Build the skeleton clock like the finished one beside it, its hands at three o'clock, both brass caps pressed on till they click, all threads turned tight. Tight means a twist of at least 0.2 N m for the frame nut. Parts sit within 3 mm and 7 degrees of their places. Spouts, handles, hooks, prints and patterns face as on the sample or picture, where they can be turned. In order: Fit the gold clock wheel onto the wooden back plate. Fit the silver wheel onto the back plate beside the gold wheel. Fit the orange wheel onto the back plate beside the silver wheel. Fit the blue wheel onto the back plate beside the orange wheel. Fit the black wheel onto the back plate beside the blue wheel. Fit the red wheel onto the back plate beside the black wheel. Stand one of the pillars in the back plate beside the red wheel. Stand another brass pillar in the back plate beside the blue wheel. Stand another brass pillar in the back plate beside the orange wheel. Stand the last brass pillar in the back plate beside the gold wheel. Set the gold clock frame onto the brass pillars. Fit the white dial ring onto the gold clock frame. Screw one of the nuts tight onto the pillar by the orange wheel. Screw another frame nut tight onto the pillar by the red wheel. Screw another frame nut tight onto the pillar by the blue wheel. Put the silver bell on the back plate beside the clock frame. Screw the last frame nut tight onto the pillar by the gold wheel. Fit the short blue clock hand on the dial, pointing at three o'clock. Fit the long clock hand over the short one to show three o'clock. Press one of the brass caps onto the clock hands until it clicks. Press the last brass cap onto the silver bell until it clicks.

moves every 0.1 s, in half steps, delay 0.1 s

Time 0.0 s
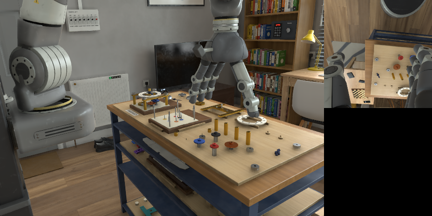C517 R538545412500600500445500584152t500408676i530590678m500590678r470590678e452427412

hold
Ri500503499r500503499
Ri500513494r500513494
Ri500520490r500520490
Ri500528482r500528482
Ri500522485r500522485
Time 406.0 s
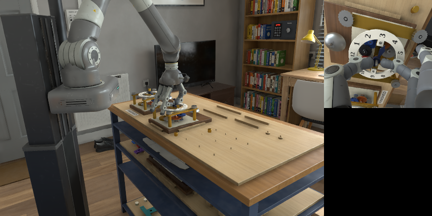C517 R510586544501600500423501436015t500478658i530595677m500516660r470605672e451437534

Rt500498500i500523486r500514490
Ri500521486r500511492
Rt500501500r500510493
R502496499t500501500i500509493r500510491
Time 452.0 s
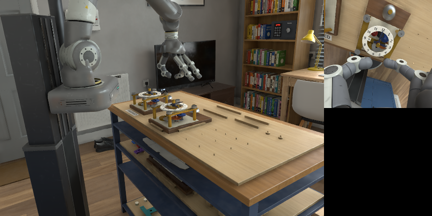C517 R511552545500600500576500435023t500476658i530624657m500522661r470625657e444424502

done
